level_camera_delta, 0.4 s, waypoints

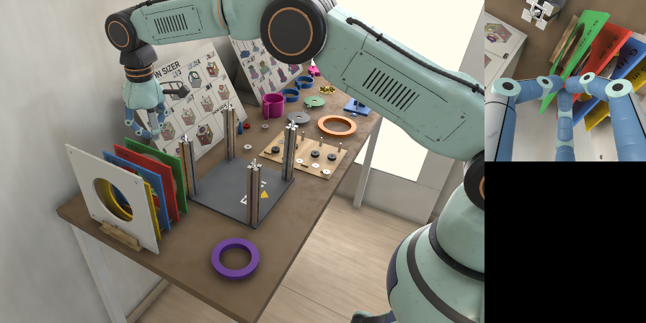R -217 467 723, 1 100 1, -52 1 -85, 4, tips 0 -12 142, 8 4 140, -8 4 140. Base. Camera 690, 0 60 80, 100 0 0

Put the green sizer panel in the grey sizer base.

R493499498499500501524t500490505i511507507m489507507 B500500500
